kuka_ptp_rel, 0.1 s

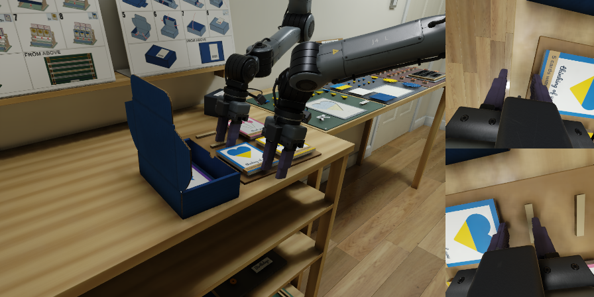R joints -14 6 -18 97 11 -70 11, 367 -176 31, 21 -1 -98, -5 -100 0, 41. L joints 38 17 -84 80 -53 -54 128, 376 24 32, 21 0 -98, -5 -100 -1, 41. Torso joints 689. Base. Camera 913 476 423, -57 -69 -44, -78 62 3

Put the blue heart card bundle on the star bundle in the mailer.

R: PTP_REL {A1 -0.06, A2 0.31, A3 -0.11, A4 1.59, A5 0.23, A6 -1.46, A7 -0.07}
R: GRIP(41.5)
L: PTP_REL {A1 -0.06, A2 0.23, A3 1.40, A4 1.26, A5 -2.38, A6 -0.76, A7 1.24}
L: GRIP(41.8)
